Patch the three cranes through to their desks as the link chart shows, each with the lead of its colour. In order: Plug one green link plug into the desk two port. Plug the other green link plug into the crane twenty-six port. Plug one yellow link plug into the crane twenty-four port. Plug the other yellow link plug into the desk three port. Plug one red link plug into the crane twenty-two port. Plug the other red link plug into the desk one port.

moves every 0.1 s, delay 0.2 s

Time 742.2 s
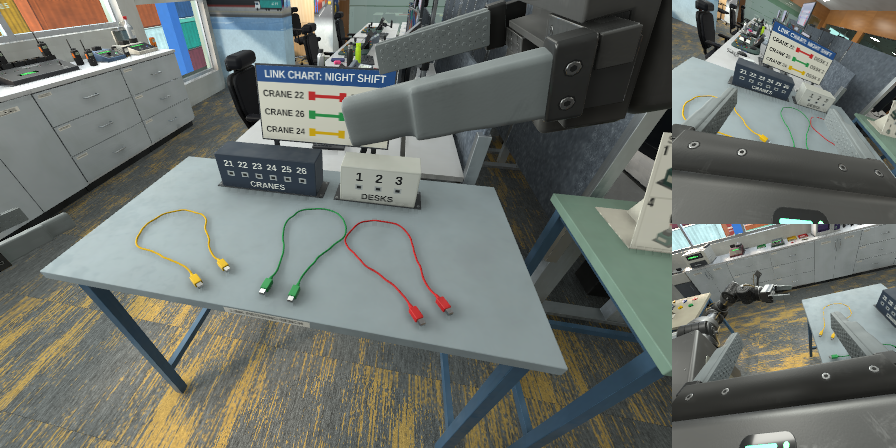C540 R503517295407529521521496598110e613524311 L399565324535507593592481467110e345594216

hold
R500497500 L500497500
R500490500e500491500 L500490500e500490500
R500482500e500482500 L500481500e500482500
R500477499e500477500 L500476499e500477500
R500476499e500477500 L500476499e499476500
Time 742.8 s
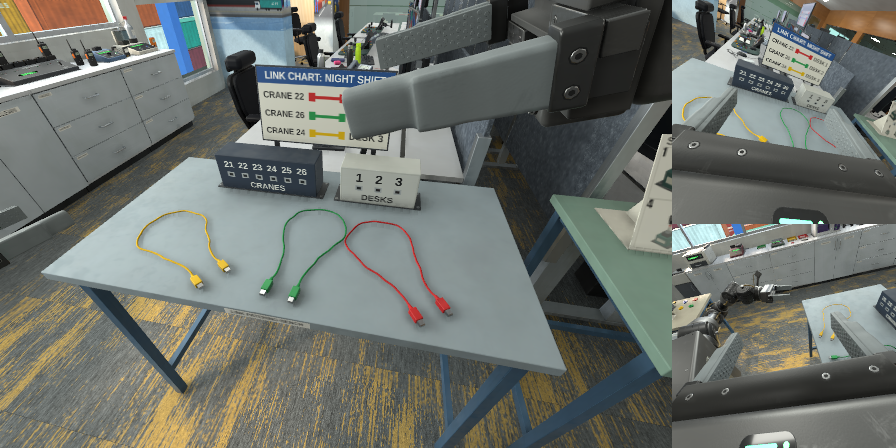C540 R503516295407529521521496598110e613525311 L399565324535507593592481467110e345594216

R500478500e500478500 L500479500e500478500
R500486500e501484501 L500486501e502486499
hold
hold
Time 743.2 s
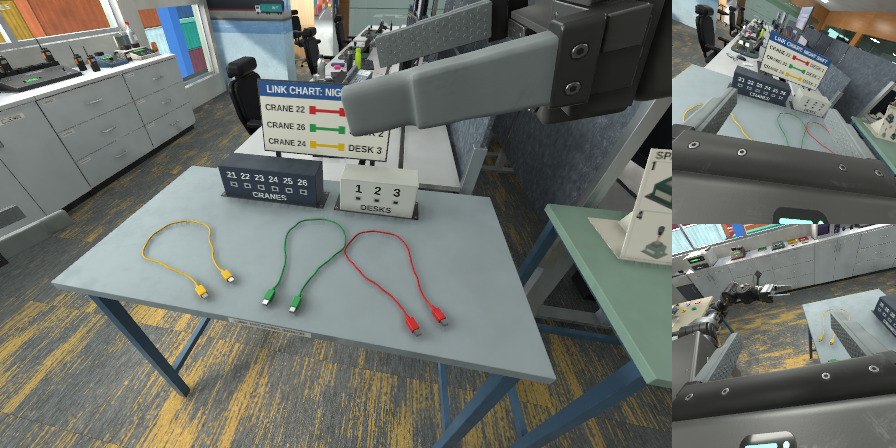C540 R503516295407529521521496598110e613525311 L399565324535507593592481467110e345593216

hold
hold
R500499500
B502500502
B511500511
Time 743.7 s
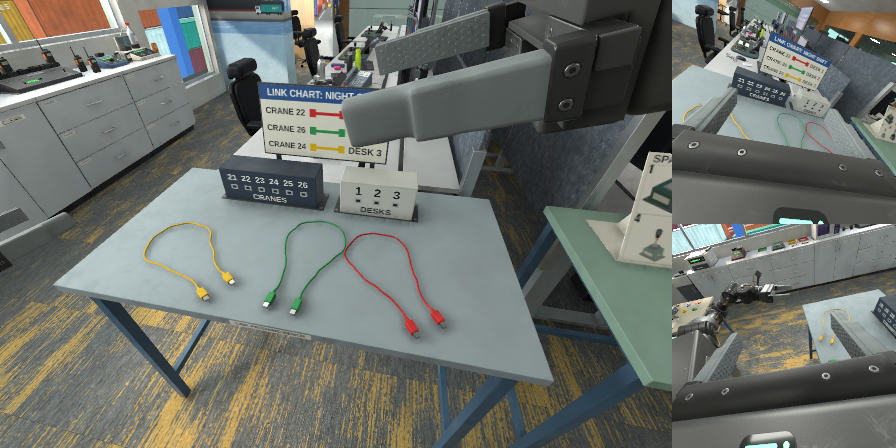C540 R503517295407529521521496598110e613524311 L399566324535507593592481467110e345594215

B525501527
L499501503 B540502543
L497503506 B550502552
L497503505 B556503557
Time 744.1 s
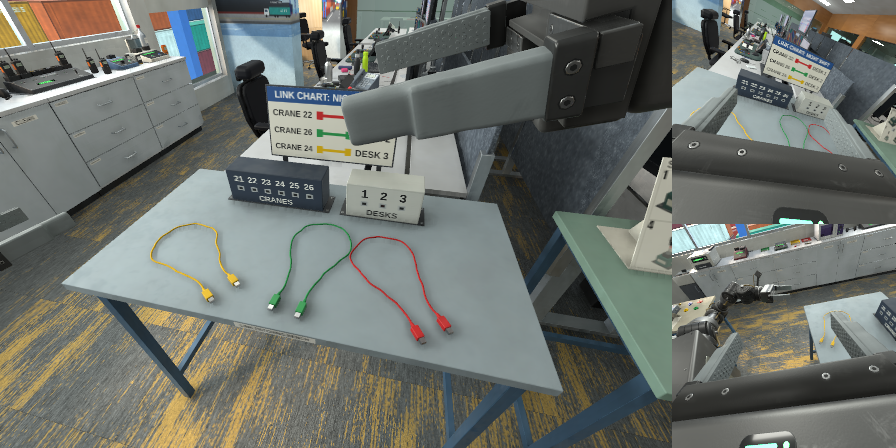C540 R503516295407529522521495598110e612524313 L399565325535506594593482467110e344594218

R498500502 L498501501 B556503559
B552503555
B544502545
B531501531
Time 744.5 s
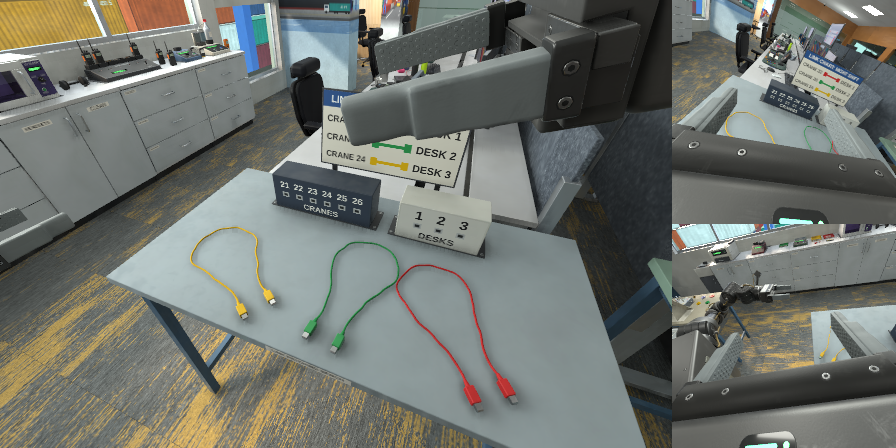C540 R503517295407529521521496598110e613524310 L399566324535507593592481467110e345594214

L502499499 B515500515
R503499495
R504498492 L503496494
hold
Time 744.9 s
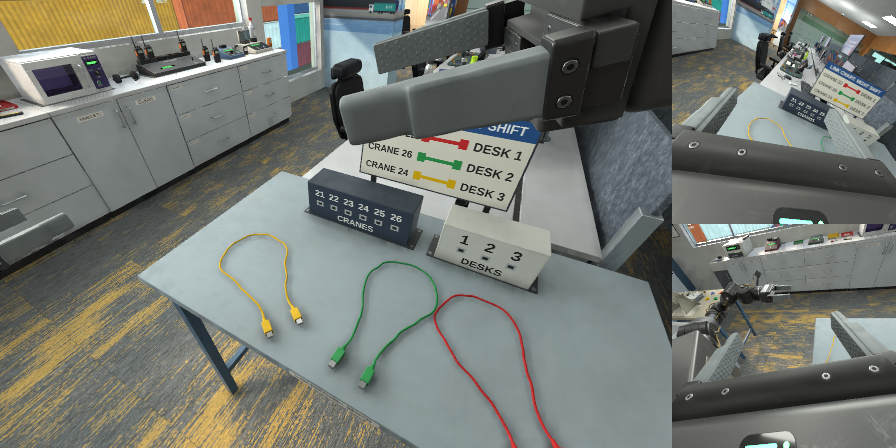C540 R503517295407530521521497598110e613524309 L399566324535507593592481467110e346594213

hold
hold
R499507503500498499500
R500514501500496499490
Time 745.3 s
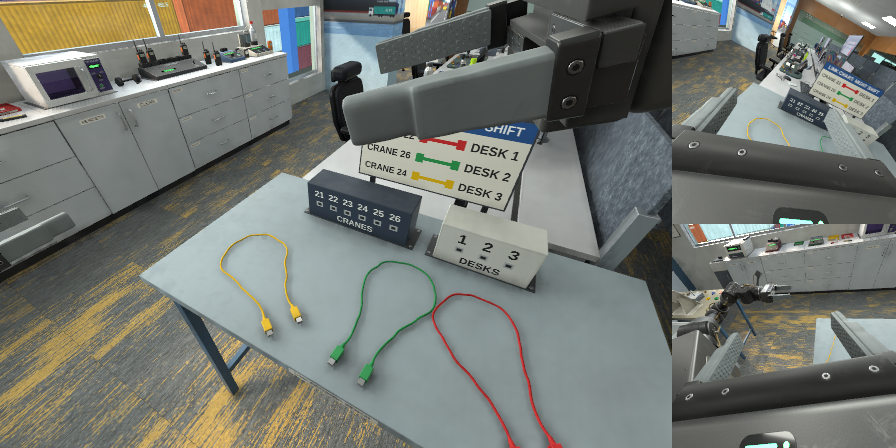C540 R503516295407529521521496598110e613524311 L399565324535507593592481467110e345594215

R500526504499493498500
R499538509499490496482
R498547512499487495500
R498551512499486494487
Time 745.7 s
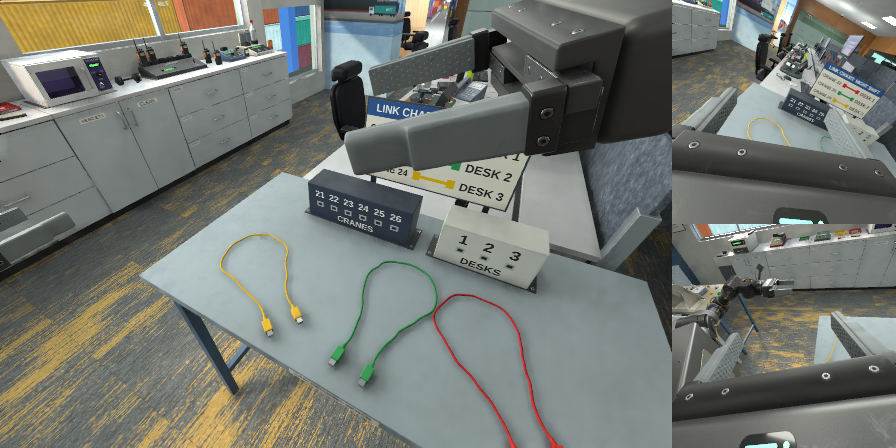C540 R503523297406531516515496599110e613531314 L399565324535507593592481467110e345594216

R498551511499486494500
R499551509500486494491
R499551510500486494500
R499551511500486494492
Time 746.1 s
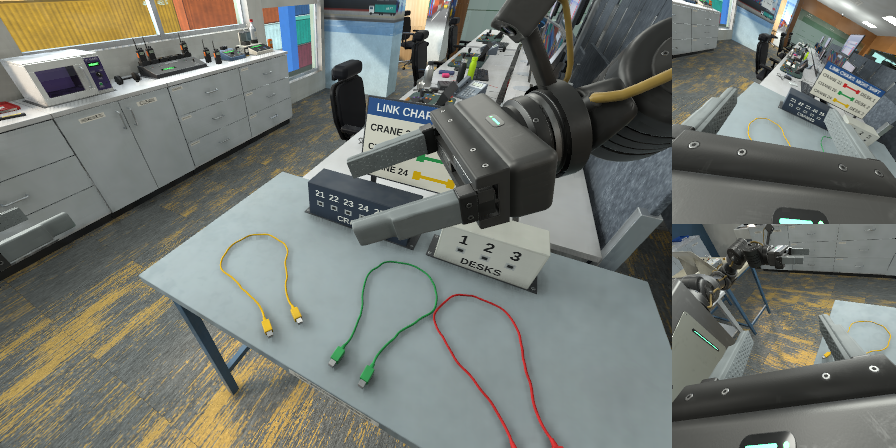C540 R502543301408539497495497600083e614553318 L399565324535507593592481467110e345593215

R498552512500486494500
R499551512501487495491
R500551511502487495500
R500551511502486494492
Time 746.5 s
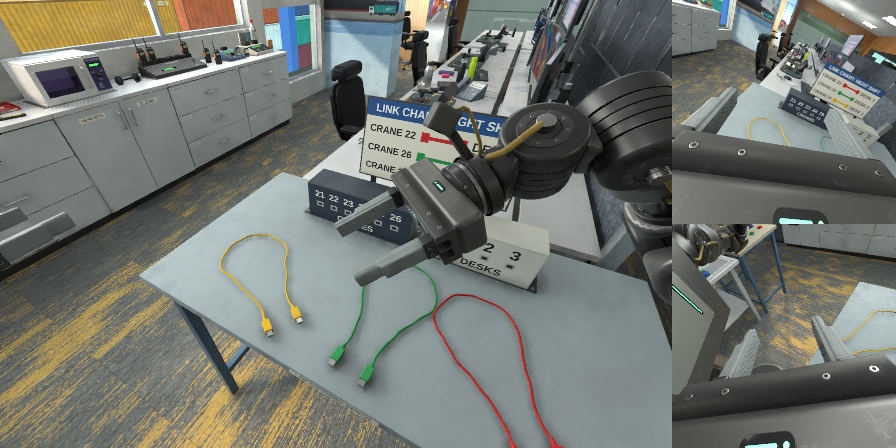C540 R501566306414546478474498597066e612569319 L399565324535507593592481467110e345593215

R499551512502486494500
R499551512503486494492
R500551512503486494500
R500551512503486495494e483500508
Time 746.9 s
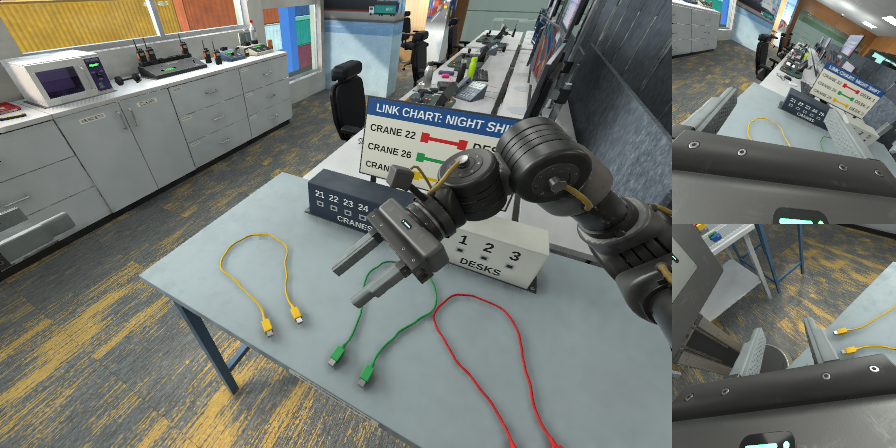C540 R501588311424553462455499589049e607578321 L399565324535507593592481467110e345593216

R500551512503486495500e482491510
R501551512504486495500e479487512
R501551513505487495500e476485513
R500550513505487495500e470488513
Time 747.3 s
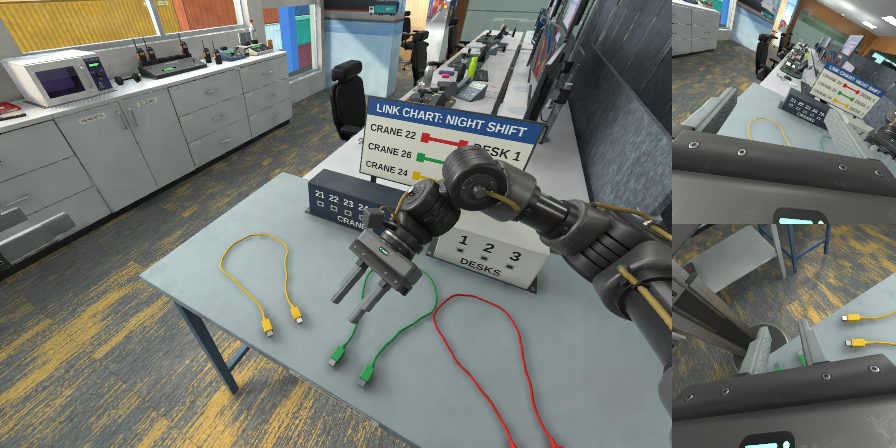C540 R500610316438560449437500577035e599579324 L399565324535507593593481467110e345594215

R500547513504487496500e466487513
R500543512504488496497e465492510
R501531509504492497500e475497506
R501519505503495498500
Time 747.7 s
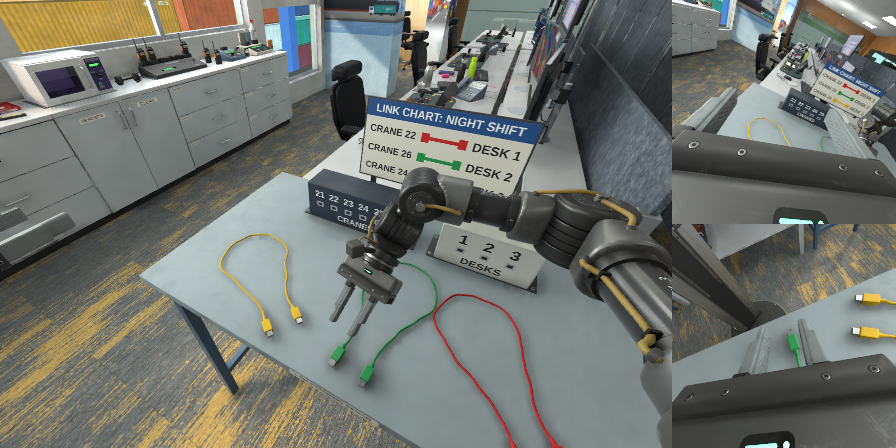C540 R501631321453566442422500563035e587574330 L399565324535507593592481467110e345593215

R501509502
hold
R500500500500500500500
hold
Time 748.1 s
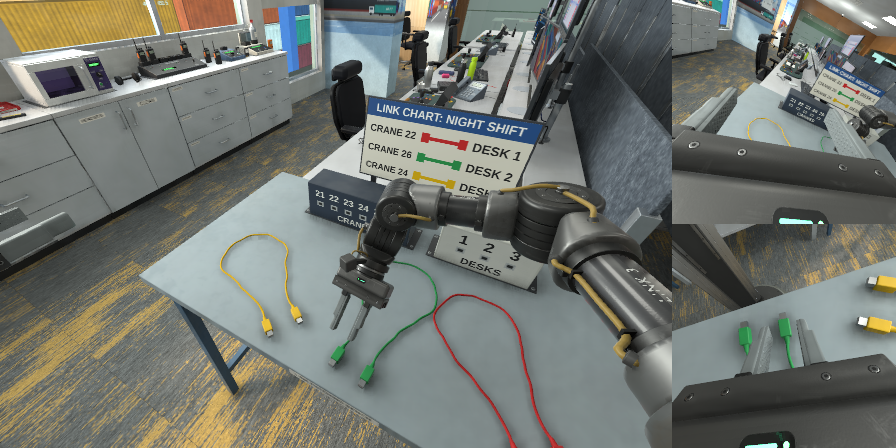C540 R501641324460570440417500556032e579573331 L399565324535507593592481467110e345593215

hold
hold
hold
R500504498
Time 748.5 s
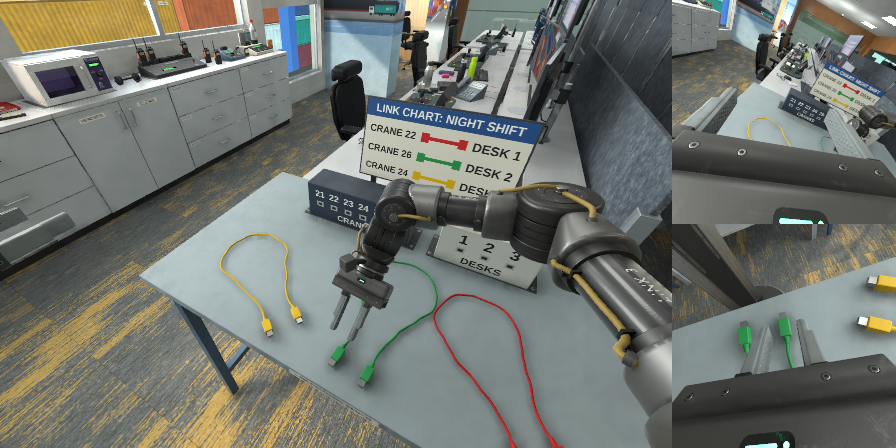C540 R501641324460570440417500556032e579573331 L399565324535507593592481467110e345594215

R499509496
R498515493
R497519491
R496520491
R496518492
